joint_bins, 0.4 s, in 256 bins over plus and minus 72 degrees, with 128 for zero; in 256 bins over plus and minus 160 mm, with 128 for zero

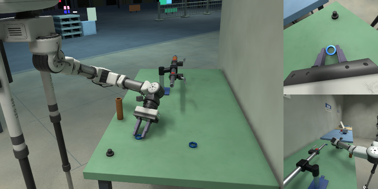R joints -71 63 97 105 69 80 80, 625 -50 15, -28 -71 -64, -93 36 0, 33. Torso joints 657. Base. Camera 794 -946 578, -15 91 -38, 99 15 -4

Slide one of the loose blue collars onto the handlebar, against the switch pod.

130 132 126 130 128 129 123 0 128 128 128 128
